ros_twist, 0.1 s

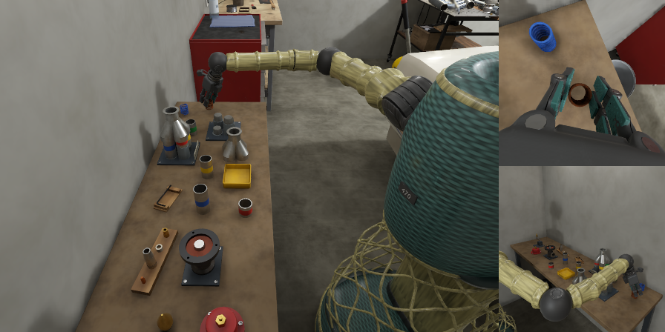R 605 -947 66, 25 -35 -90, -80 -60 1, 38. Camera 688 374 735, -17 -75 -64, -98 22 0

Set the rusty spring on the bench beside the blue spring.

twist: {linear: {x: 0.001, y: -0.004, z: -0.035}, angular: {x: 0.00, y: 0.00, z: 0.00}}
gripper: {position: 0.020}
